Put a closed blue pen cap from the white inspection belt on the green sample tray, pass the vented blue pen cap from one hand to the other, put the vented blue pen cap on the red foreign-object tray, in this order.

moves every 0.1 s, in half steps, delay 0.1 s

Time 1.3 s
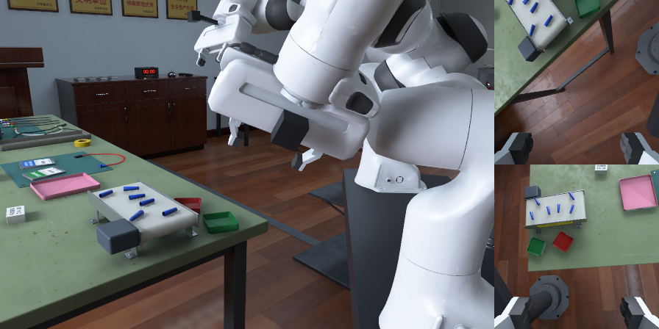C517 R476508516462581456441515579080e592458604 L507531379465586536593535507080e593501457

hold
R500500500496510494500
R500500500487526486500
R500500498479544477500
R500500500473560467500
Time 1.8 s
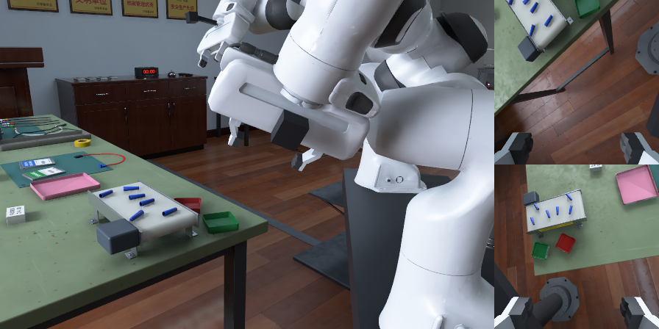C517 R476508516462581456454525585080e592457603 L507531379465586536593535507080e593501457

R500500500469568463500
R500500500466572461500
R500500502466572461500
R500500500466570461500
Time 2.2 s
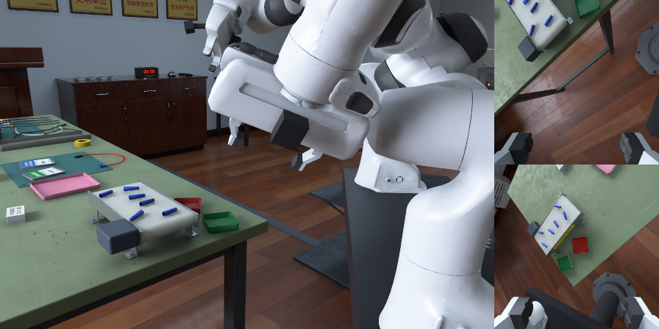C517 R476508516462581456514552584080e596451595 L507531379465586536593535507080e593501457

R500502500466570461500
R500500500468572461500
R500500500468572461500
R500500500467570463500
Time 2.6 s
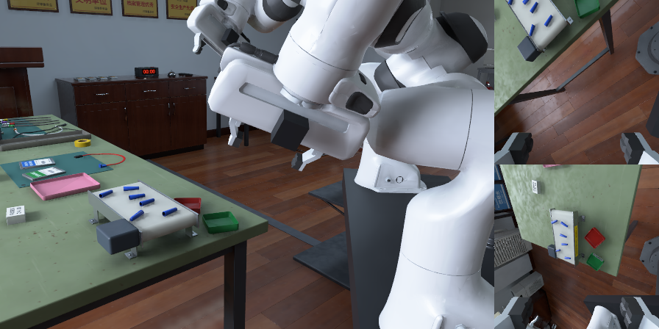C517 R476508516462581456569556545080e599446587 L507531379465586536593535507080e593501457

R500500500467570463500
R500498500466570461500
R500500498466570461500
R500500500468570461500
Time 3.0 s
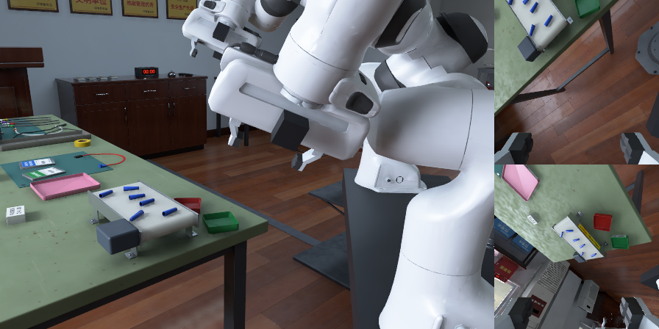C517 R476508516462581455592535485080e602443580 L507531379465586536593535507080e593501457

R500500500468570461500
R498500500466570461500
R500500500466570461500
R500500500466570461500
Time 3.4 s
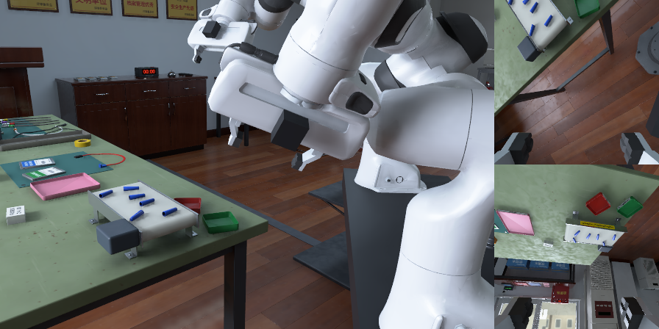C517 R476508516462581455573497432080e603441573 L507531379465586536593535507080e593501457

R500500500468570461500
R500500500468570461500
R500500498466572461500e504498492
R500500500466572461500
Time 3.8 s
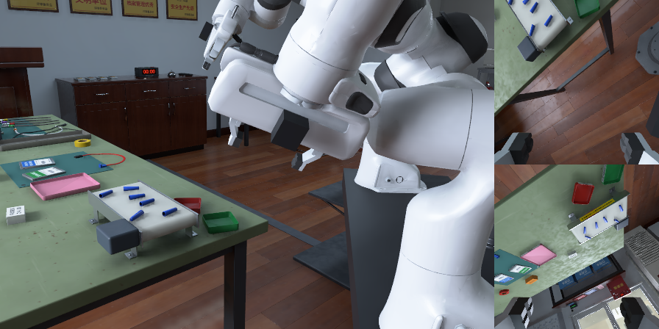C517 R476508516462581456520461410080e605440569 L507531379465586536593535507080e593501457

R500500502466570461500
R502500500466570461500
R500502500466570461500
R500500500468570461500
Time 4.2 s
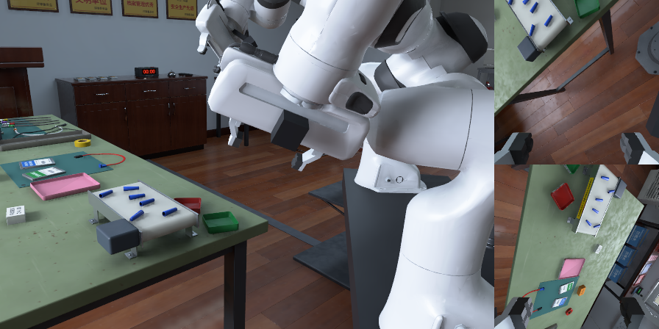C517 R476508516462581455458442430080e605440566 L507531379465586536593535507080e593501457

R500500498473560467500
R500500500479546477460
R496508492483530485460
R491520474488518490460
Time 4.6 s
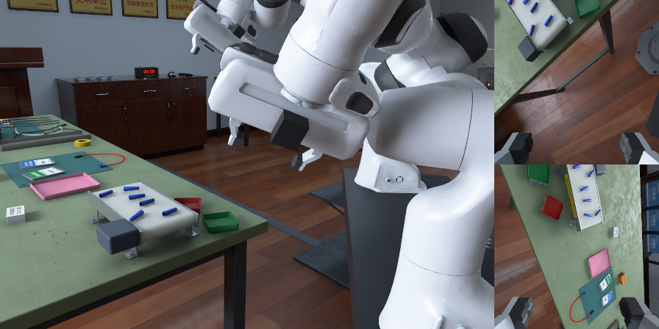C517 R476508516461581456422446468080e606440564 L507531379465586536593535507080e593501457

R482536455488514492500
R476550439486518491500
R473560429482524489464
R473562425480524489500
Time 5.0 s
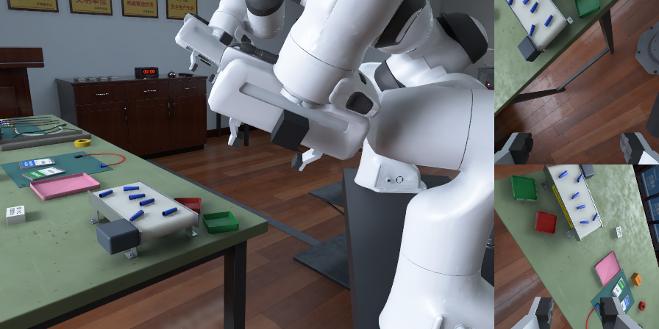C517 R471517505462579452415450486031e599440557 L507531379464586536593535507080e593502457

R471562425480524491500
R469562425480526489500
R471562423480524489500
R471562423480524489500
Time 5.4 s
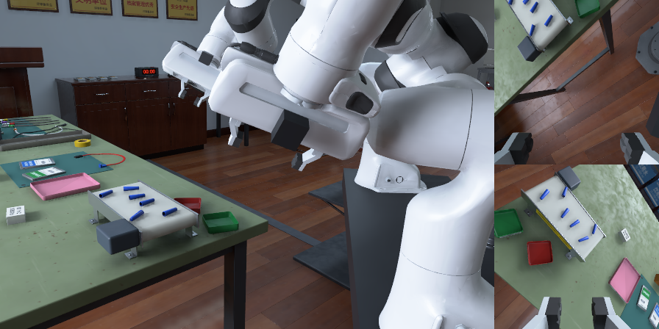C517 R465531488459575448410458511028e587444541 L507531379464586536593535507080e593502457

R471562425479524487500e453542428
R471562423479522487500
R469562423479522487500
R469562425477522487500
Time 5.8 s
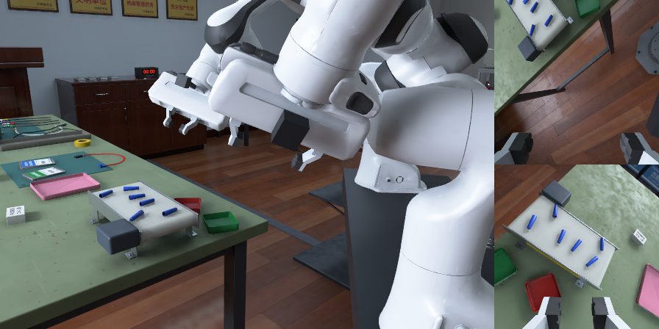C517 R458545471457571444410471533028e576454525 L507531379464586536593536507080e593502457

R469560425477522487500
R471560425477522487500
R471560429478520489500
R473556435480518489500
